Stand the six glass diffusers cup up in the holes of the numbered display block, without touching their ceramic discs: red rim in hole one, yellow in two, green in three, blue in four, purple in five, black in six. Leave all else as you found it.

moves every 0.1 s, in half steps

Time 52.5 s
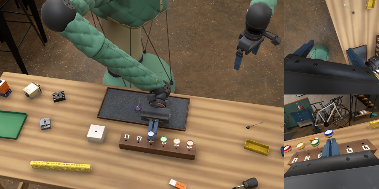C551 R500772415481522404402500519005e424666479 L596735483500600500429500430110e637696603

hold
hold
R499494503
hold
hold
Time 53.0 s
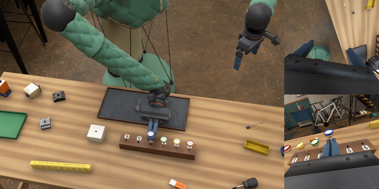C551 R500772415481522404402500519005e424666479 L595735483500600500429500430110e637696602

hold
R498500501
R498504501
R499506503
R501506502
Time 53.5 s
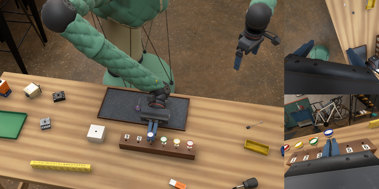C551 R500773415481522404402500519005e424667479 L595735483500600500429500430110e637696603

R501506502
R499506503
R499502503
hold
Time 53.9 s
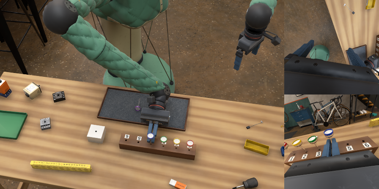C551 R500775415481522404402500519005e425668478 L595735483500600500429500430110e637696603

hold
hold
R499500503
R499506503
R499508503
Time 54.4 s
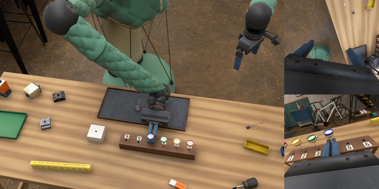C551 R500776415481522404402500519005e426669478 L595735483500600500429500430110e637696603

R499506503500498500521
R500502504
hold
hold
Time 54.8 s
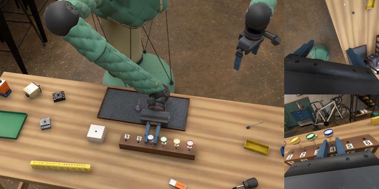C551 R500778415482522404402500518026e426669477 L595735483500600500429500430110e637696603

hold
hold
hold
hold
R502496508
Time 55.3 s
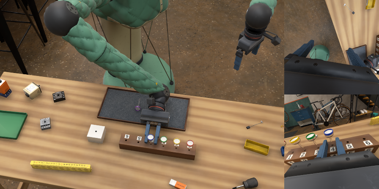C551 R500778415482522404402500518026e426669477 L595735483500600500429500430110e637696603

R504490521
R505484536502500499500
R505476545514500497500
R501470551531500495500
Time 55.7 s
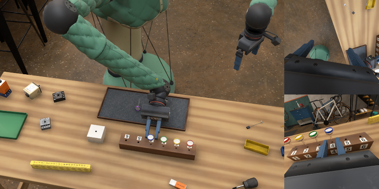C551 R501776421482527405402500518026e424667479 L595735483500600500429500430110e637696603

R494470564548500494500
R487474581558500491500e406488532
R480484589561500492500e403502529
R477492592564500490497
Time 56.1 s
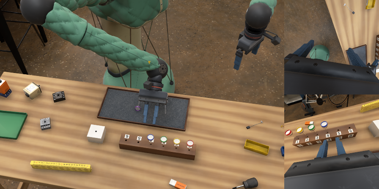C551 R498771437485561422402498518026e403664486 L595735484500600500429500430110e637696603

R474498591563498491500
R473502592564498490500
R471508593564498490500e415556518
R472512590563498488500e424570514
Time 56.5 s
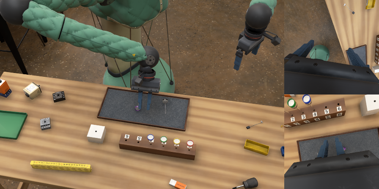C551 R493772455492590457401498515023e382671492 L595735483500600500429500430110e637696602

R472520586563498488500e435580508
R474524578560498490500e450584503
R480530559550498493497
R486530538539500494500
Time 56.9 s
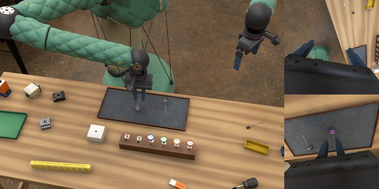C551 R489776470499600493401500513023e369688495 L595735483500600500429500430110e637696602

R492518520521500496500
hold
hold
R499496503501500502500
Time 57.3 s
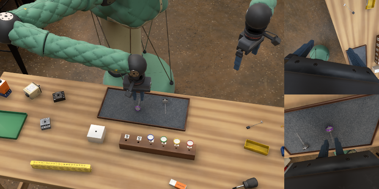C551 R488780473501600505401501513020e367693495 L595735483500600500429500430110e637696603

hold
hold
hold
R496496502
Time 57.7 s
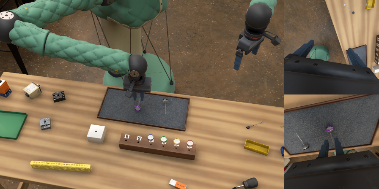C551 R488780473501600506401500513020e367692494 L595735483500600500429500430110e637696602

hold
R499498503500500500497
R500514504
R497530504
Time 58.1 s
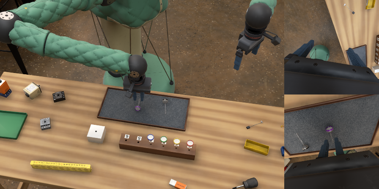C551 R488781473501600506401500513017e368692494 L595735484500600500429500430110e637696603

R497534504500500500497
R499526503
R499516503499500498497
R499510503
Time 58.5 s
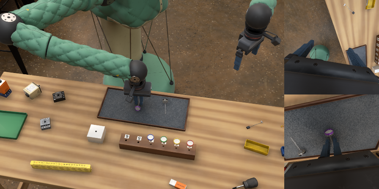C551 R488788473501600506401500513011e369693493 L595735483500600500429500430110e637696602

R497504504500500500497
hold
R499496503500500500497
hold
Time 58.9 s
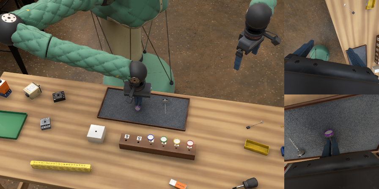C551 R487789473501600506401500513005e369693493 L595735483500600500429500430110e637696603

hold
R499480503
R499464503498500501500
R498454496489506510508
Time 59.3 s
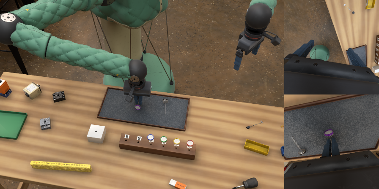C551 R488786473501600506401500513005e368693493 L595735483500600500429500430110e637696603

R498452487478512518500
R499448467466516526500
R500450446460520531500 L502498504
R499456431455522531500
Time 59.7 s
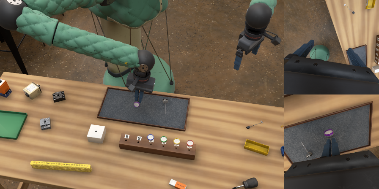C551 R487776466484598486404488525005e382672493 L595735484500600500429500430110e637696603

R498464425453520531500
R496470421451518527500
R497472419448518526500e625444482
R498476416447518524500
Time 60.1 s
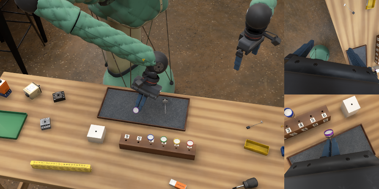C551 R487770449461582458412481544005e404654491 L595735483500600500429500430110e637696602

R501480417447516524500e626478475 L499496503
R499482418446514523500e601514465
R497486419445512521500e589536460
R495492420445510519500e575556453
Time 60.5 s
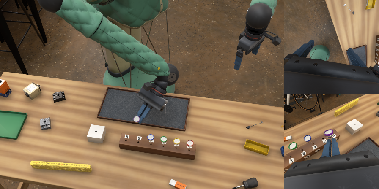C551 R487767431444554437421487560005e424653486 L596735483500600500429500430110e636696602

R497494423445508519500e584554458
R496502444453504517500e584546467
R498508465466502513500e577536475
R497514486480502505500 L501496506
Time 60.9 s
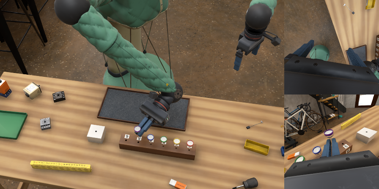C551 R487768419437525427424498565005e438661480 L595735483500600500429500430110e637696602

R496518496
R496514502
hold
R499498503
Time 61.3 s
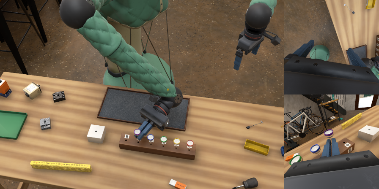C551 R487771418436522426424500565005e440663479 L595735483500600500429500430110e637696603

hold
hold
hold
R501500502
R501504502
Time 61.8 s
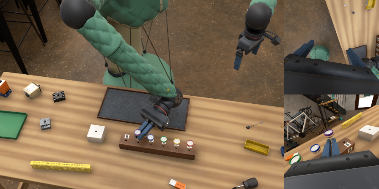C551 R487772418436522426424500566005e440663479 L595735484500600500429500430110e637696603

R501506502
R499506503
R500508504
R500508504
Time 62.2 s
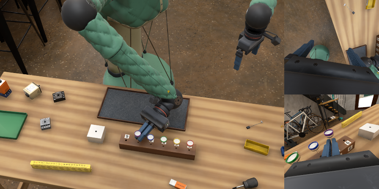C551 R487775418436522426424500566005e441665478 L595735483500600500429500430110e637696603

hold
R499498503
hold
hold
R499500503
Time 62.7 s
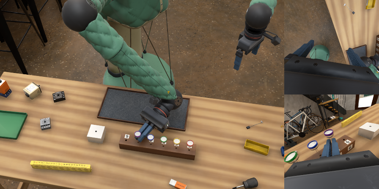C551 R487775418436522426424500566005e442665478 L595735484500600500429500430110e637696603

R499504503
R501506502
R501506502500500500521
hold
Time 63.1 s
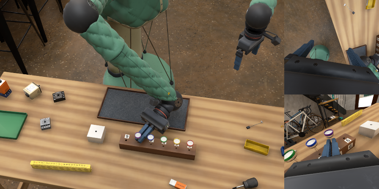C551 R487777418436522426425500566005e443666477 L595735483500600500429500430110e637696603

hold
hold
hold
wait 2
R500496504
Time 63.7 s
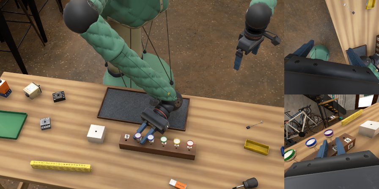C551 R487777418436522426424500566026e443667477 L595735483500600500429500430110e637696603

R504496507
R513492516
R521486528499500498500
R522478529496504479500
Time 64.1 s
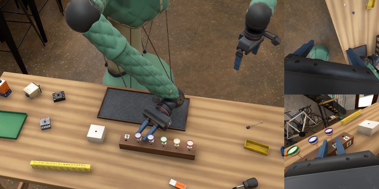C551 R490776421436523426425502566026e444666477 L595735483500600500429500430110e637696603

R522476529490510458500
R520476535487518439500
R526476543485524427500
R529480548485530422500e436524498
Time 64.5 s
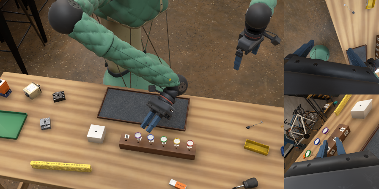C551 R495772429442545432444539573026e430668478 L595735484500600500429500430110e637696603

R530486550486536424500e461508502
R531490552488540428500e464514500
R531492554492544430500
R527498554494548431500
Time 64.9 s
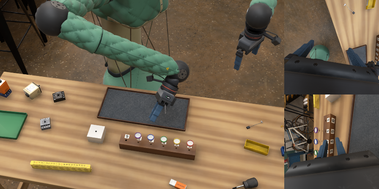C551 R502770440453568443496562578026e418671478 L596735484500600500429500430110e637696603

R527500554496552435500
R527502554498556438500
R531504556501558439497
R530506554504562442500
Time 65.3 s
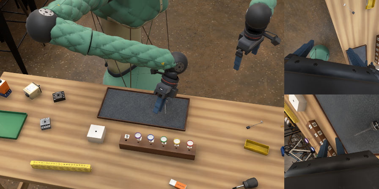C551 R508772450468585459552552567023e408678478 L595735483500600500429500430110e637696602

R528508555508564445500
R527510554512566449500e479520499
R526514552514568453500e485514501
R524518548519572457500
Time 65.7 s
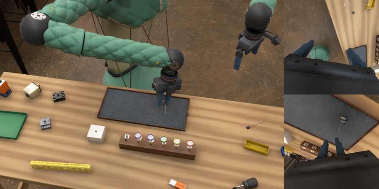C551 R514774461485596478592522534023e402682479 L595735484500600500429500430110e637696603

R522524543521570462500
R514526529520558470497
R506522517514540479500e496504500
R502512508508522489500e507488501
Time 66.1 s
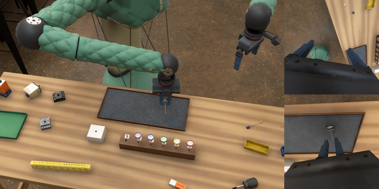C551 R516780466499600493600501498020e396687480 L595735483500600500429500430110e637696603

hold
hold
R499496503
hold
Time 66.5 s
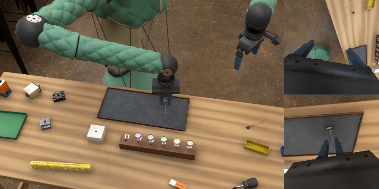C551 R516780466500600494600500497020e396685480 L595735483500600500429500430110e637696603

hold
hold
R501514502500500500497
R501532502
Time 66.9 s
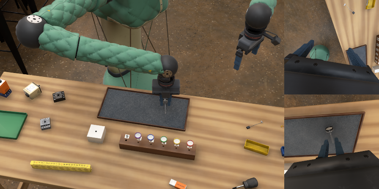C551 R516782466500600494600500497020e397686480 L595735484500600500429500430110e637696603

R499536503
R499528503498498501497
R499518503
R499510503500500500497
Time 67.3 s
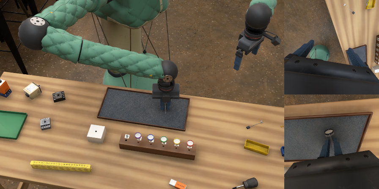C551 R516788466499600494600501498011e399687479 L595735483500600500429500430110e637696603

hold
R501500502499500498497
hold
R499496503500500500497
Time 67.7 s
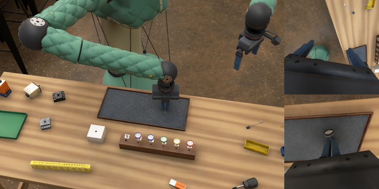C551 R516789466500600494600500497005e399687479 L595735484500600500429500430110e637696603

R499496503
hold
hold
hold
R499480503500500500508
